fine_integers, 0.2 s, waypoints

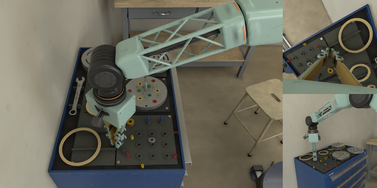R 1070 30 34, 0 0 -100, 81 -58 0, 8. Camera 991 469 763, -1 -67 -74, -100 1 0
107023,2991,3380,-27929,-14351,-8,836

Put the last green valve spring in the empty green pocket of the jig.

106983,2902,4130,-27931,-14351,-31,0
